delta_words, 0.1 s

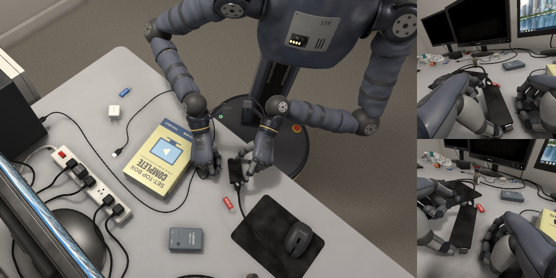R 105 1030 450, 48 85 -21, -22 -12 -97, 0, tips 18 36 107, 19 54 108, 7 45 63, -10 43 56, -22 41 51. L 172 993 433, -49 81 -32, -8 32 94, 62, tips 15 6 124, 15 -96 125, 7 -45 63, -10 -43 56, -22 -42 51. Base. Camera 1028, 6 88 48, 100 -7 0

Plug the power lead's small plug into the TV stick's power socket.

R down 4 tipaway 2t500505498i501495498m500500502r500499501l501499502 L right 0 close 15t502467501i501530499m500500500r500500500l500500500 B500500500
